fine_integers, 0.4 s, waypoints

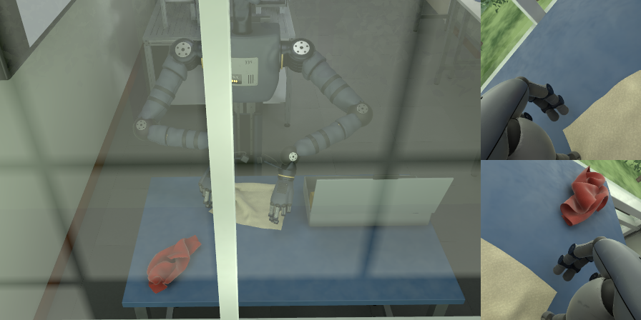R 462 -90 51, -3 1 -100, 91 -41 -3, 47, tips 15 16 124, 24 77 125, 6 78 125, -10 40 66, -22 39 59. L 531 140 51, -3 0 -100, -96 26 3, 47, tips 15 -16 125, 24 -77 125, 6 -77 125, -10 -40 66, -22 -39 59. Base. Camera 1820 89 1272, -80 -5 -60, -5 100 -2
46162,-8986,5072,-26116,-16963,318,4666,1466,1594,12442,2382,7739,12510,630,7781,12501,-973,4015,6585,-2170,3944,5909,53055,14038,5139,18946,-24772,-368,4653,1489,-1582,12459,2389,-7723,12517,639,-7747,12514,-985,-4017,6617,-2172,-3923,5906,0,0,0

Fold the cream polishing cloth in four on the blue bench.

46193,-9148,1199,-26165,-16928,260,4657,1451,1606,12442,2345,7753,12445,671,7762,12471,-976,4006,6584,-2129,3959,5864,53508,13951,1303,19279,-24516,-364,4618,1478,-1562,12389,2387,-7728,12515,658,-7817,12509,-986,-4017,6624,-2122,-3929,5856,-14,0,-1
